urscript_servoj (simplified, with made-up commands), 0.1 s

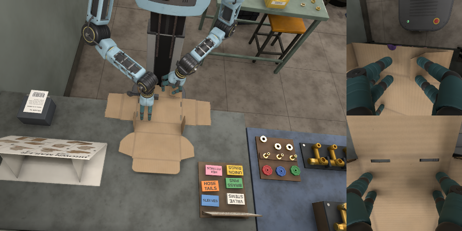R joints 24 19 -61 88 31 -85 -126, 378 -64 16, 0 0 -100, -100 -1 0, 105, tips 19 -61 132, 19 60 132, -19 61 132, -19 -60 132. L joints -17 13 -33 115 15 -84 -54, 265 39 39, 0 -30 -95, -1 95 -30, 40, tips 19 28 131, 19 -28 131, -19 -28 131, -19 28 131. Torso joints 854. Base. Camera 946 -26 1062, -45 8 -89, -5 99 12
right: servoj([0.4260, 0.3345, -1.0603, 1.5445, 0.5344, -1.4863, -2.1911])
right: rq_move(16)
right: set_thumb([0.019, -0.061, 0.132])
right: set_index([0.019, 0.060, 0.132])
right: set_middle([-0.019, 0.061, 0.132])
right: set_ring([-0.019, -0.060, 0.132])
left: servoj([-0.2910, 0.2215, -0.5788, 2.0041, 0.2681, -1.4598, -0.9510])
left: rq_move(165)
left: set_thumb([0.019, 0.028, 0.131])
left: set_index([0.019, -0.028, 0.131])
left: set_middle([-0.019, -0.028, 0.131])
left: set_ring([-0.019, 0.028, 0.131])
set_torso([0.854])
set_base([0.000, 0.000, 0.0000])

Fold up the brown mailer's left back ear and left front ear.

right: servoj([0.4246, 0.3309, -1.0607, 1.5286, 0.5348, -1.4787, -2.1925])
right: rq_move(15)
left: servoj([-0.2770, 0.2104, -0.5975, 1.9866, 0.2394, -1.4714, -0.9355])
left: set_thumb([0.019, 0.028, 0.130])
left: set_ring([-0.019, 0.027, 0.131])
set_base([0.000, 0.000, 0.0002])
